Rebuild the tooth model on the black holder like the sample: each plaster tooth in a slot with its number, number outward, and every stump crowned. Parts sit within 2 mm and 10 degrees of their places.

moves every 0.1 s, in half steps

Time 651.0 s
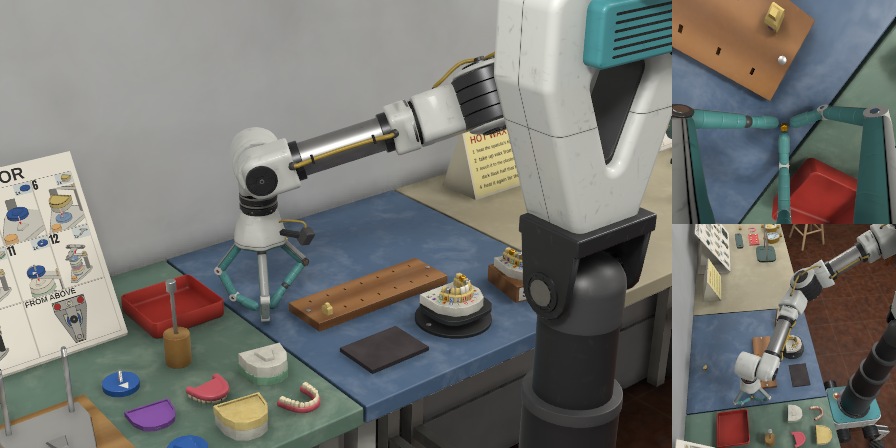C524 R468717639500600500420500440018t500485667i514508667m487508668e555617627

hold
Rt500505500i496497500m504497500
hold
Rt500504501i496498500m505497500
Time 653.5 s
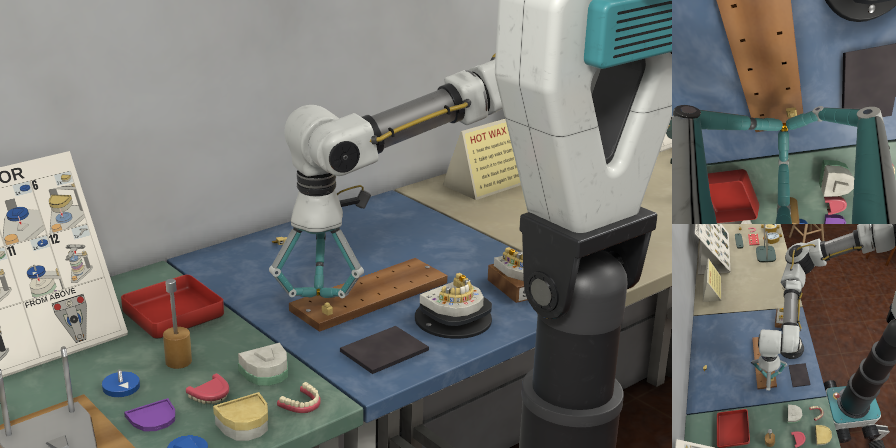C524 R492705631500600500499500400006t500491666i509505667m491504667e579610645

R530510487498466499500
hold
hold
hold
hold
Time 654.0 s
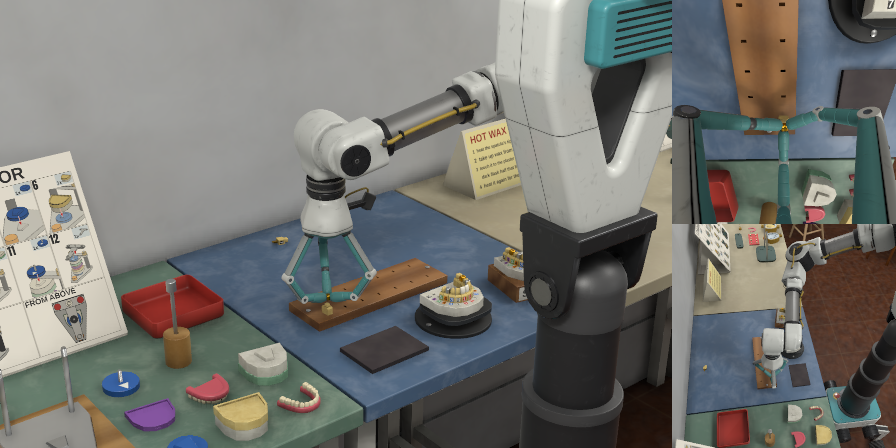C524 R495706630500600500510500400006t500491666i509505667m491504667e582610646

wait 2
R500502497
R498506499
R500510497
R500510497
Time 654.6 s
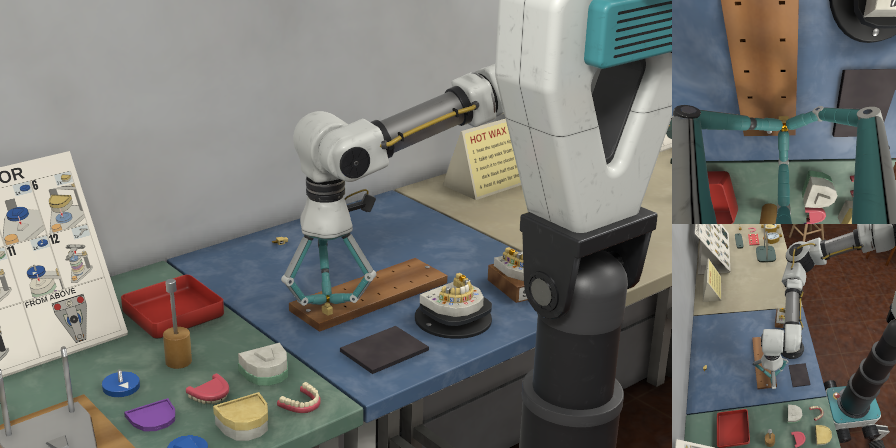C524 R494707630500600500510500400006t500491666i509505667m491504667e581610646

R500508497
R498506499
hold
R500502497
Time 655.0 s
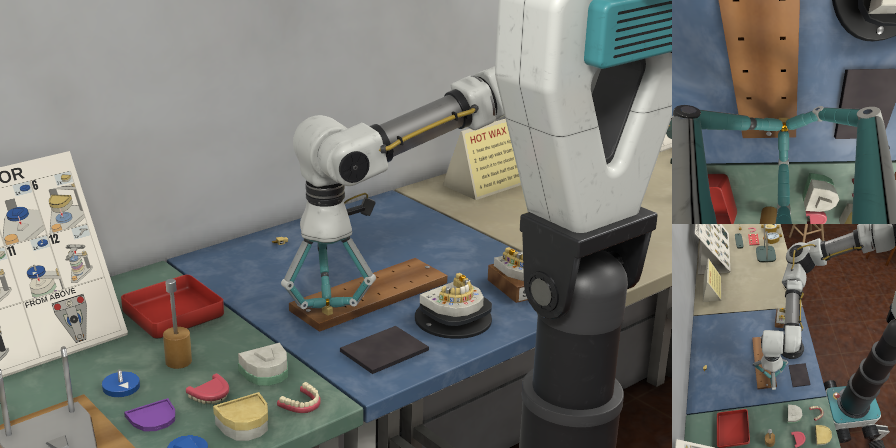C524 R494709630500600500510500400006t500491666i509505667m491504667e581611645

hold
hold
Ri498497498m503499499
hold
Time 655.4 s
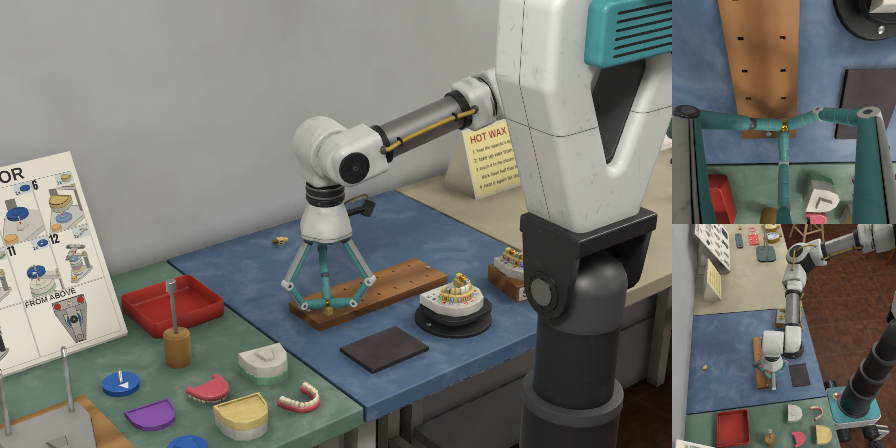C524 R494709630500600500510500400006t500491666i509505667m491504667e581611645

hold
hold
hold
R500500497t500501499i497499498m502499499
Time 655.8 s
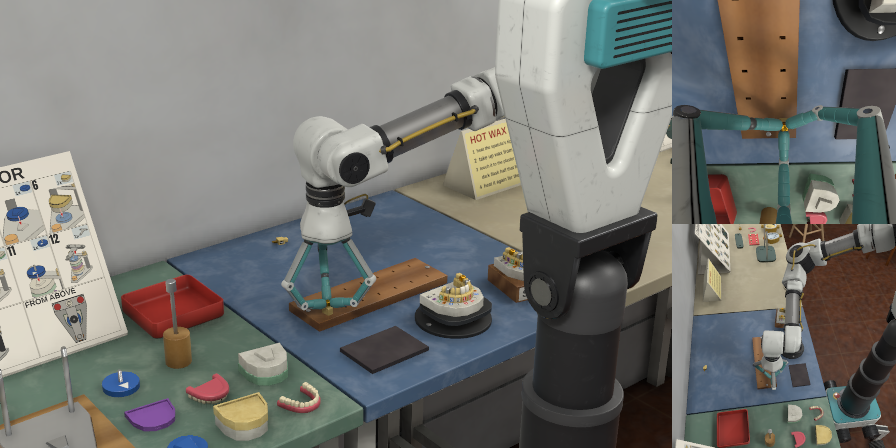C524 R494709630500600500510500400006t500491666i510504667m492505667e581611645

Rt500501500i499500500m501500500
Rt500499500i501500500m499500500
Rt500499500i501500500m499501500
Rt500498500i502501500m498501500
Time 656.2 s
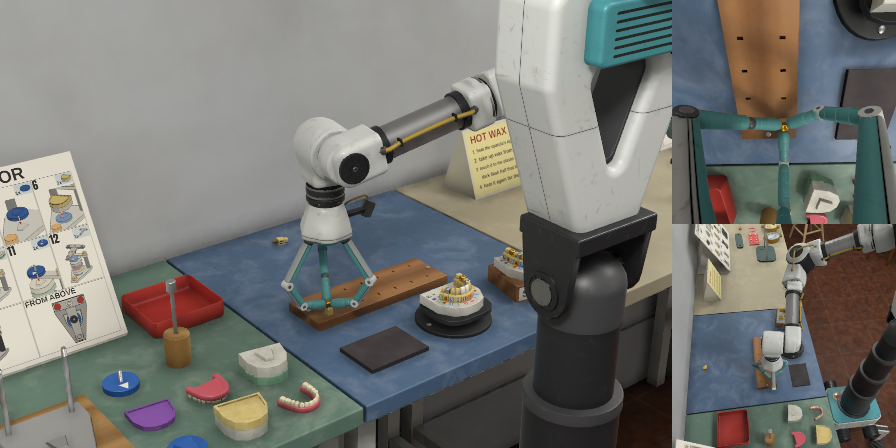C524 R494709630500600500510500400009t500490667i511504667m491505667e581611645

Rt500497500i502501500m498501500
Rt500497500i503502500m497502500
Rt500497500i502502500
Rt500498501
